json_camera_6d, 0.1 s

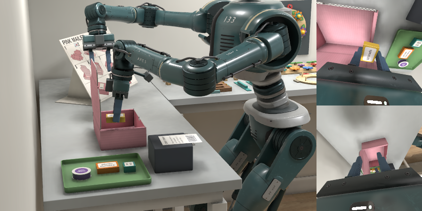R -204 -131 1885, 11 99 -10, 97 -9 22, 44. L -131 33 1641, -15 96 25, 10 27 -96, 39. Base. Camera 1384, -2 -96 -27
{"right": {"position": [-0.204, -0.131, 1.885], "rotation": [-0.208, 0.118, 0.971, 0.971, -0.090, 0.219], "gripper": 0.044}, "left": {"position": [-0.131, 0.033, 1.641], "rotation": [0.983, 0.124, 0.133, 0.096, 0.268, -0.959], "gripper": 0.039}, "base": [0.000, 0.000, 0.000]}

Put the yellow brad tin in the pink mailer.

{"right": {"position": [-0.203, -0.131, 1.885], "rotation": [-0.208, 0.119, 0.971, 0.971, -0.091, 0.219], "gripper": 0.044}, "left": {"position": [-0.141, 0.040, 1.678], "rotation": [0.968, 0.094, 0.233, 0.202, 0.260, -0.944], "gripper": 0.037}, "base": [0.000, 0.000, 0.000]}
